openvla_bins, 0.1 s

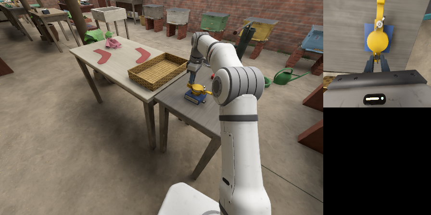R 183 -162 748, 0 69 72, -53 61 -59, 18. Base. Camera 536, 0 -70 -72

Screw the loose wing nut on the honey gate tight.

128 129 129 128 128 128 42 128 128 128
